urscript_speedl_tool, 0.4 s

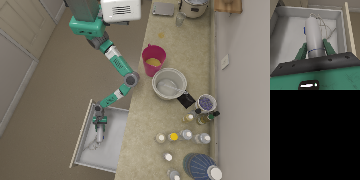R -342 1221 117, -9 68 -73, -98 -18 -4, 53. Base. Camera 2014, -4 93 36, 100 4 0

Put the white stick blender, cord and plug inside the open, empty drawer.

speedl(in_tool([0.079, -0.127, 0.171, -0.05, -0.03, 0.09]), a=5)
rq_move(155)
set_base([0.000, 0.000, 0.000])
